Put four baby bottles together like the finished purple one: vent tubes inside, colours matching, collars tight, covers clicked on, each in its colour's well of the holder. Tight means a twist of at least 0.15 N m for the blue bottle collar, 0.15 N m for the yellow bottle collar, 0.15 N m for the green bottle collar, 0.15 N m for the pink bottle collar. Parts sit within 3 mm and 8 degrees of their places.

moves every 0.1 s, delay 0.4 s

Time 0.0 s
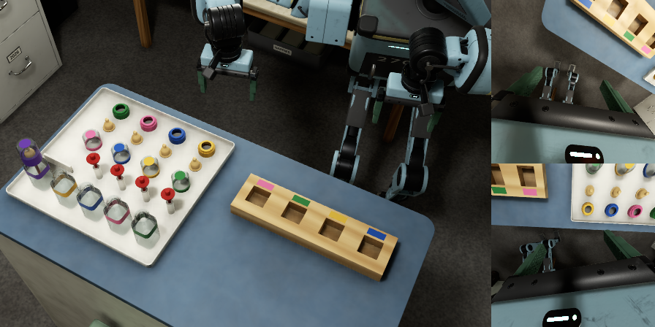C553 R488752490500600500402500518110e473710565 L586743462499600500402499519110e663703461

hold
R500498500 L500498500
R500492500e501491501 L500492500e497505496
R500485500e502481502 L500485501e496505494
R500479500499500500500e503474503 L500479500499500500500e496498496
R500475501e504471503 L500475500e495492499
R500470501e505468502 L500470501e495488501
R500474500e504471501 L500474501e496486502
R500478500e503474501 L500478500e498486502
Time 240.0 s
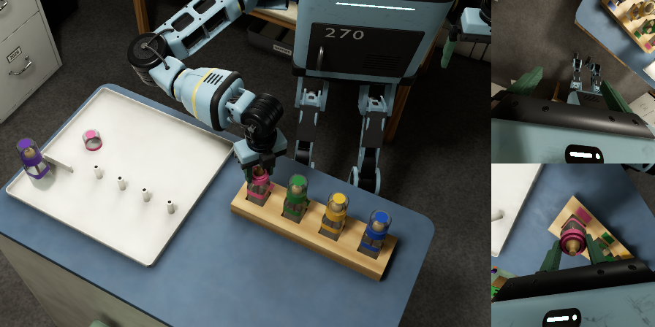C553 R508778449500600500593500536045e445728493 L617708472499600500400499510110e690678472

R500502501500555500500
R500502501500555500500e502505501
R500501500500556500500
R499501500500556500500
R499501501500555501500
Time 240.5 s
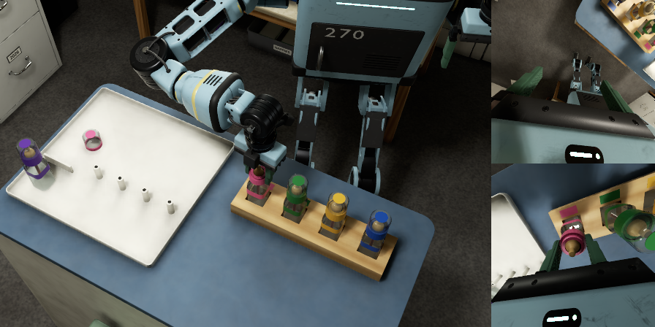C553 R508778449500600500578500438045e446732494 L617708472499600500400499510110e690678472

R500501501500556501500
R499501501500556501500
R499501501500555500500
R499501501500555501500
R499502500501555501500e505508500
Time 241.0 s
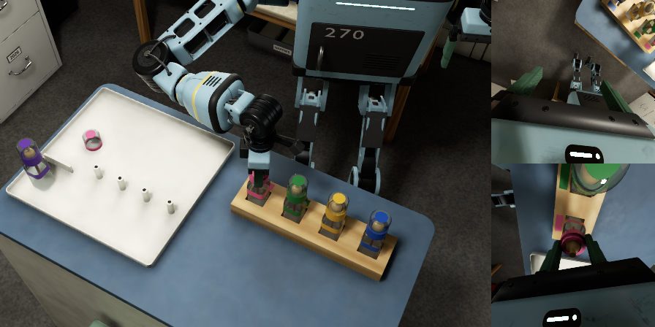C553 R508778449501600500487500401045e447735495 L617708472499600500400499510110e690678472

R499501501501555501500
R499501501500555501500
R499501501500555501500
R499501501501555501500
R499501501501555501500
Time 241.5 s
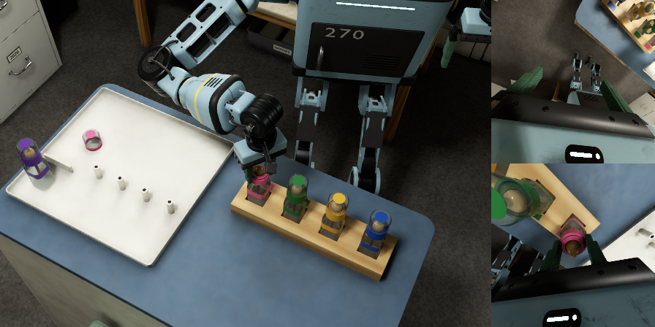C553 R508778449501600499407501462045e449741497 L617708472499600500400499510110e690678472

R499501501501555501500e508511501
R499501501501555501500
R499501502501555501500
R499501502501554501500e509512502
R499501501501554501500e505506500
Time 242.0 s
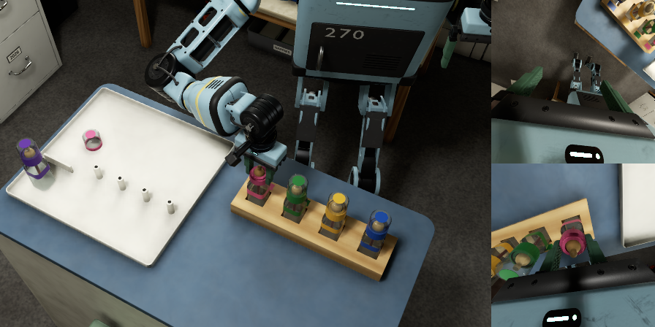C553 R508778449501600499421501561045e453747498 L617708472499600500400499510110e690678472

R499501501501551501510e502502499
R499501501501532501500
R500500501501512500500
hold
R500500499500496500500e496494498
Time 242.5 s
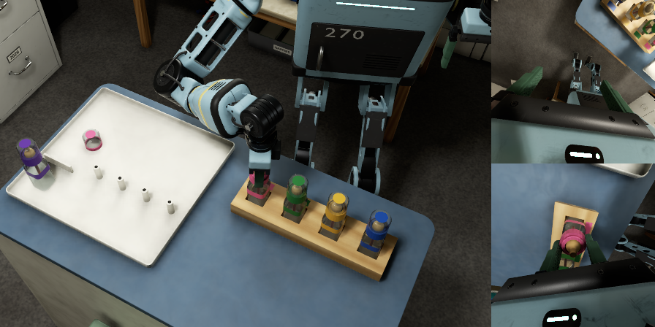C553 R508779449500600499512501599045e457753499 L617708472499600500400499510110e690678472

R500500499500476500500e483475494
R500499499500455500500e473457491
R499499499500446500500e476456491
R499500500500445500500
R500500500501445499500
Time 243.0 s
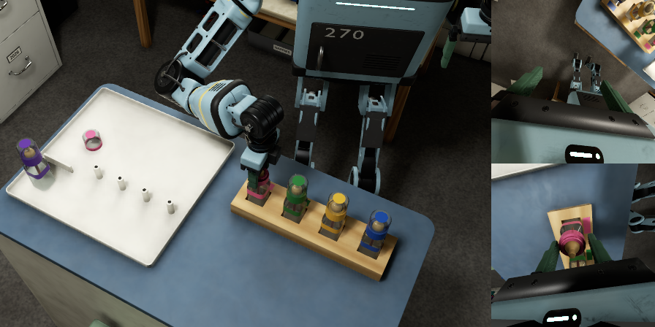C553 R508779449500600500538500592055e456753499 L617708472499600500400499510110e690678472

R501499500501445499500e495489498
R500499500500445500500
R500500500500445500500
R500500500501445500500
R500500500501445500500
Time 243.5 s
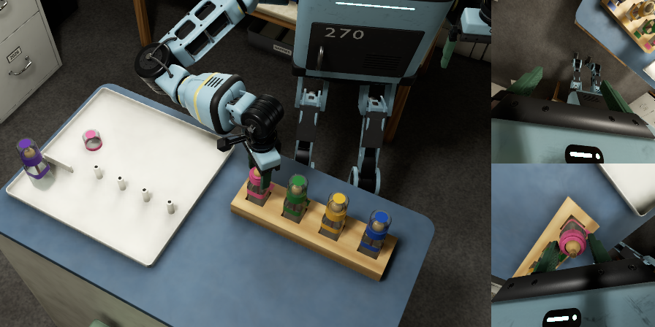C553 R508779449500600500447500585055e447737495 L617708472499600500400499510110e690678472

R500500499500445500500
R500500500500445500500
R500500500500445500500e497490498
R500500500501445500500
R500499500501445500500
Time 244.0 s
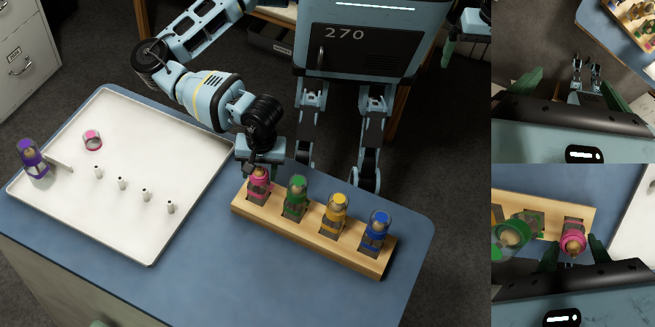C553 R508779449500600500400500497055e446732494 L617708472499600500400499510110e690678472

R500500500500445500500
R499500500500445500500
R500500500500445500500
R500500500500445500500
R500500500500449500500e499492498
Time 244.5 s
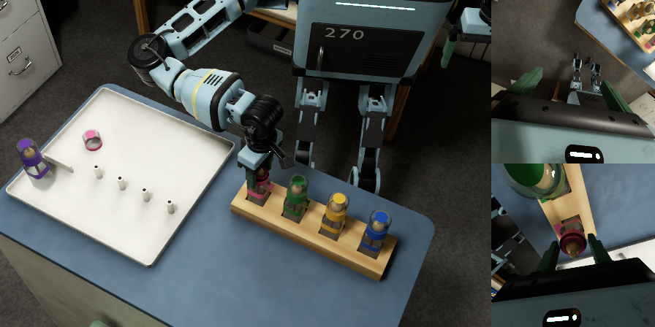C553 R508779449500600500443500418055e445728493 L617708472499600500400499510110e690678472

R500500500500468500500
R500500500500488500500
R500500500
R500500500500500500483
hold
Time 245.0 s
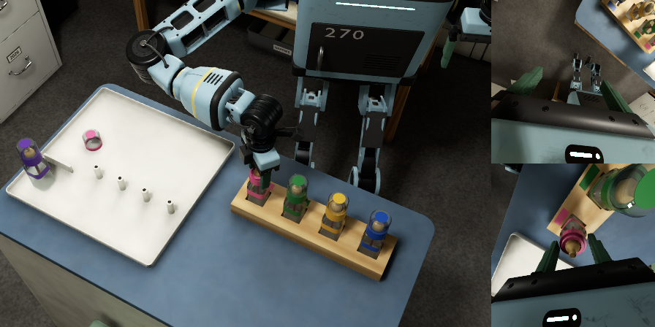C553 R508779449500600500550500413055e444725493 L617708472499600500400499510110e690678472

hold
R500500500
R500500500500504500500
R500500500500524500500
R500500500500544500500
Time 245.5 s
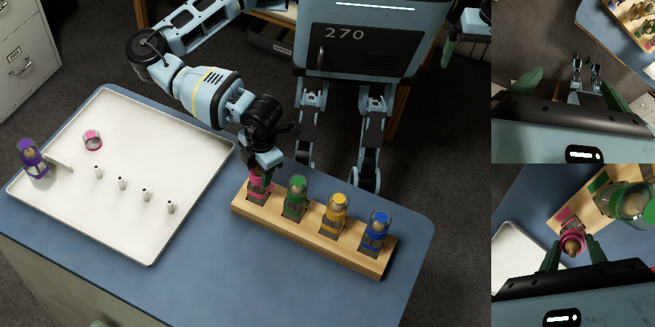C553 R508779449500600500559500419047e444724492 L617708472499600500400499510110e690678472

R500500501500553500500
R500500501500554500500
R500500500500555500500e501504500
R500501500500555500500
R500501500500555500500
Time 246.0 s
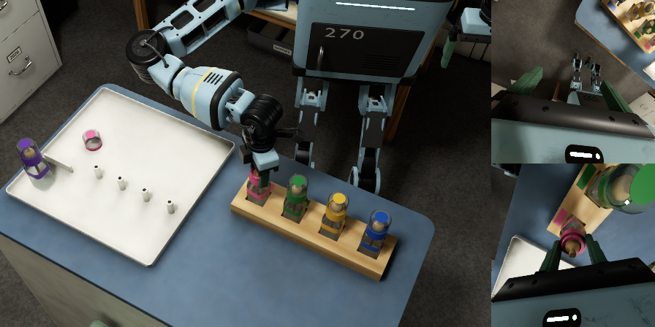C553 R508779449500600500528500404046e444726493 L617708472499600500400499510110e690678472

R500501500500554500500
R500501500500555500500
R499501500500555500500e501504502
R499501500499555500500
R499501500499555501500
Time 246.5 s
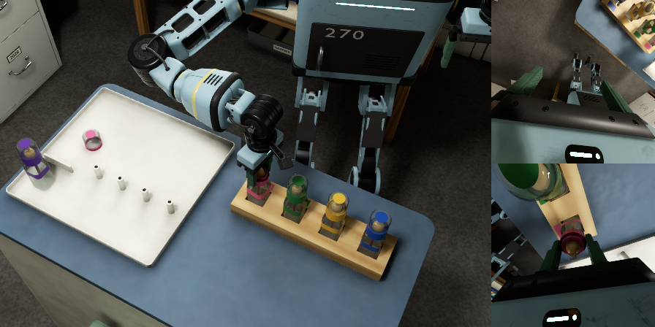C553 R508779449500600500432500427046e445729493 L617708472499600500400499510110e690678472

R499501500500555501500
R499501500500554501500
R499501501500555501500e502506501
R499501501500555501500
R499501501500555501500
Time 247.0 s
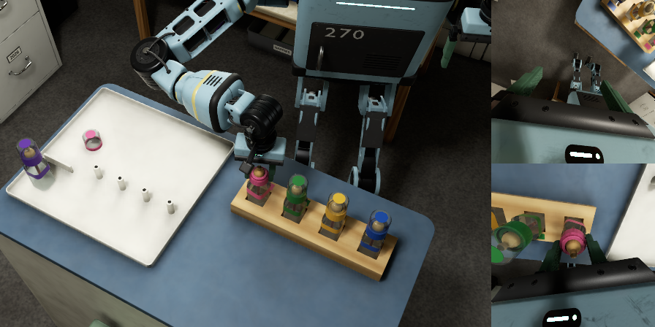C553 R508779449501600500402501522046e446733495 L617708472499600500400499510110e690678472

R499501501500555501500
R499501501500555501500
R499501501500551500500e504507501
R499501501500532500500
hold
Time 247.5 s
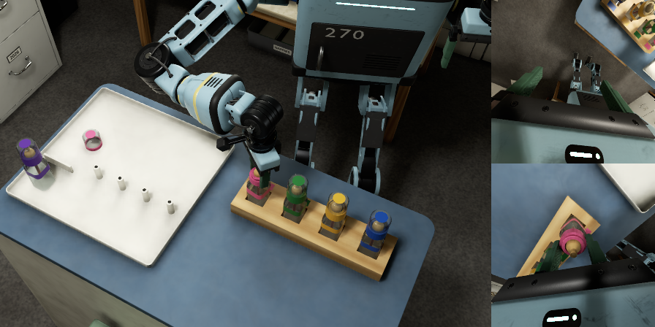C553 R508779449500600499469501595046e448737496 L617708472499600500400499510110e690678472

hold
hold
R499501501501500501510
R499501501501500501508
R500501501500499500500
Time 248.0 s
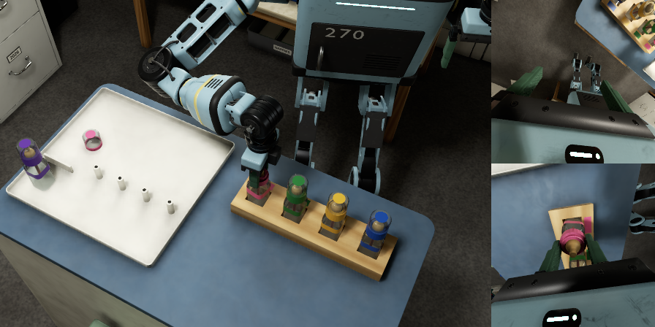C553 R508779449500600499538500593046e449741496 L617708472499600500400499510110e690678472

hold
R500499500500488500500
R500499499500468500500
R500500499500454500500
R500500500500449500500
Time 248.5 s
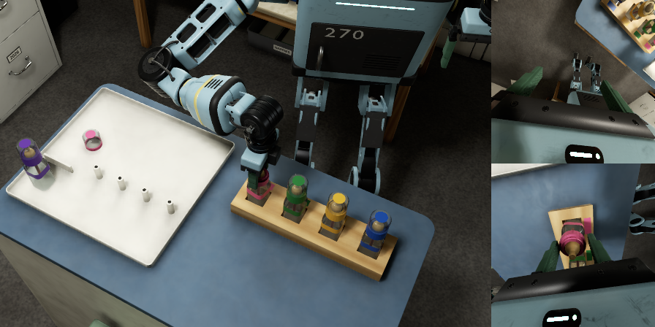C553 R508779449500600500538500593054e449741496 L617708472499600500400499510110e690678472

R500500500501449500500
R500500500501449500500e496489497
R500500500500449500500
R500499500500449500500
R500500500501449500500
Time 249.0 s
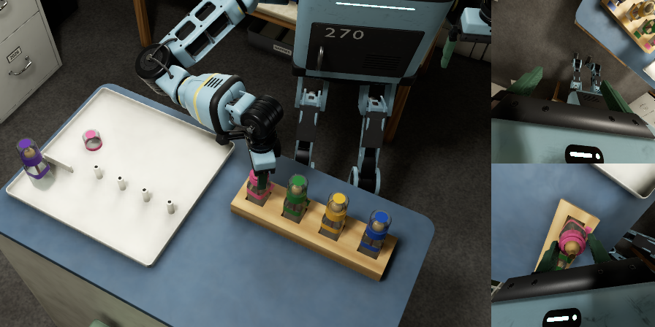C553 R508779449500600500478500598054e448738496 L617708472499600500400499510110e690678472

R500500499501449500500
R500500500500449500500
R500500500500449500500
R500500500501449500500e498491498
R500500500501449500500
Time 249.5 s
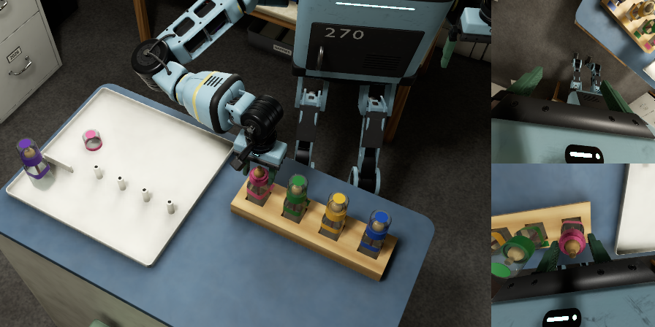C553 R508779449500600500407500537054e446733495 L617708472499600500400499510110e690678472

R500500500500449500500
R500500500500449500500
R500499500500449500500
R500500500501449500500
R500500500501448500500
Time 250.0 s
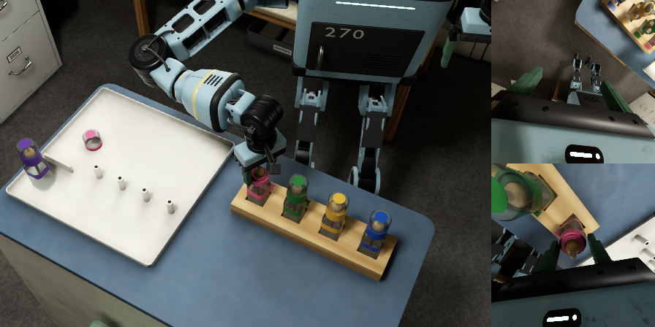C553 R508779449500600500417500444054e445729494 L617708472499600500400499510110e690678472

R500500500500449500500e498491498
R500500500500449500500
R500499500500449500500
R500500500500449500500
R500500500500449500500
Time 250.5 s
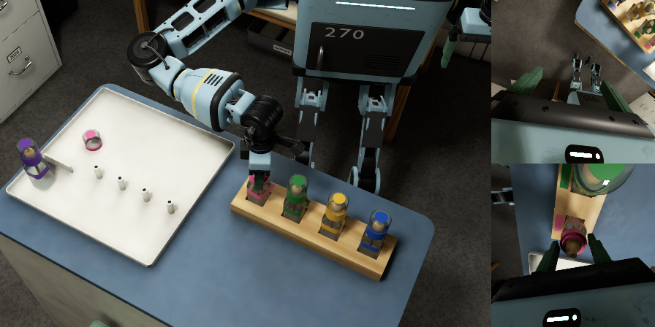C553 R508779449500600501509501400054e445727493 L617708472499600500400499510110e690678472

R500500500500460500500
R500500500500481500500
hold
hold
R500500500500500500484
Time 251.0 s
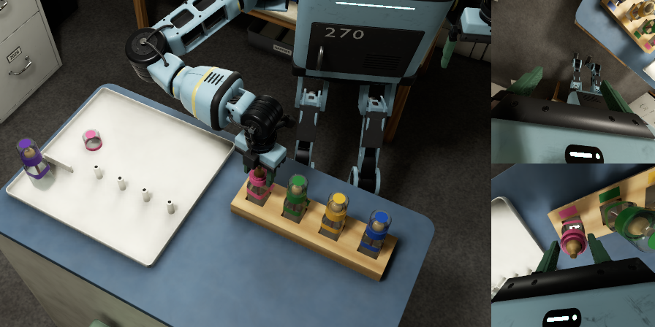C553 R508779449500600500582500443054e444724492 L617708472499600500400499510110e690678472

hold
hold
hold
R500500500500512500500
R500501500500532500500
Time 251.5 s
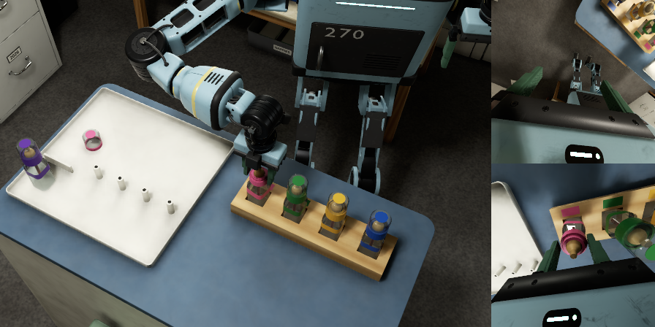C553 R508779449500600500590500457047e444723492 L617708472499600500400499510110e690678472

R500501500500545500500e500503500
R500501500500549500500
R499502500500550500500
R499502500499551500500
R499502500499551500500
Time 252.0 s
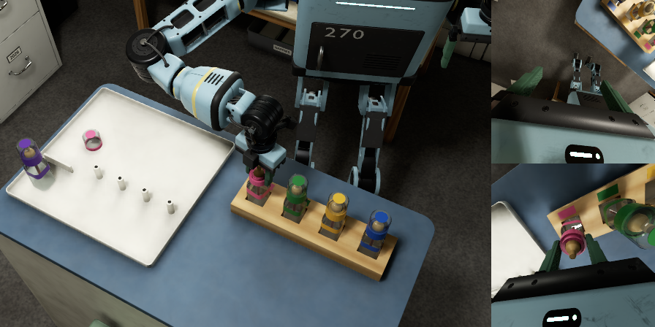C553 R508779449500600500573500431046e444724492 L617708472499600500400499510110e690678472

R499502500499550500500e501504501
R499503500500550501500
R499503500500550501500
R499503500499550501500
R499504500499550501500
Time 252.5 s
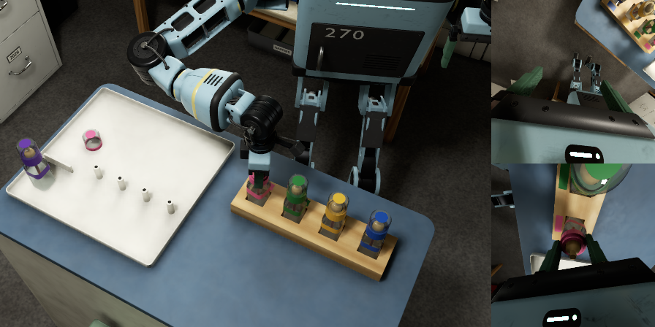C553 R508779449501600500487500401046e444727493 L617708472499600500400499510110e690678472

R499504500499550500500e501505503
R499504501499550500500
R499504501500550501500
R499504501500550501500
R499505501500550501500
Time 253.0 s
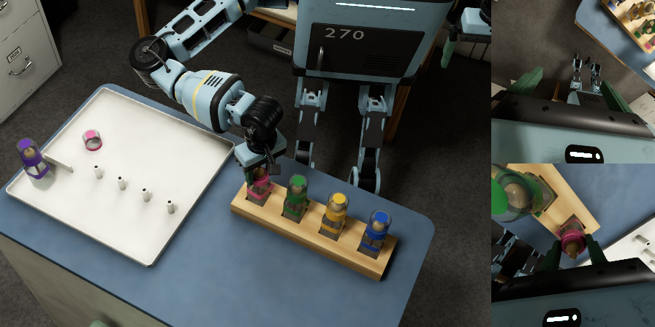C553 R508779449501600500412501453046e445730494 L617708472499600500400499510110e690678472

R499505501500550501500
R499505501500546500500e502506502
R499505501500539500500
R499505501501535500500
R499505502501533500500
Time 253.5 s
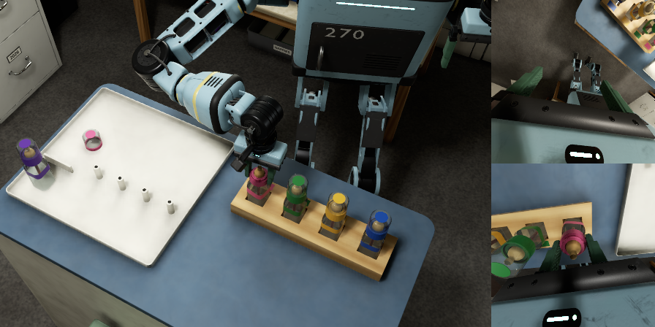C553 R508780449500600499410501544046e446734495 L617708472499600500400499510110e690678472

R499504501500533501500
R499503501500533501500
R499503501500527500490
R499503501500515500500
hold
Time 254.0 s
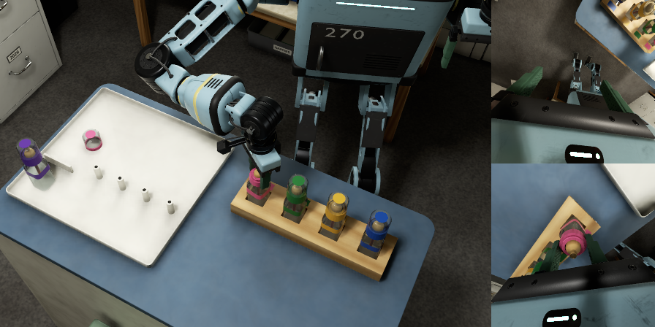C553 R508780449501600500454501589046e447737496 L617708472499600500400499510110e690678472

hold
R498502501501502500500
hold
hold
R498502501501494500500
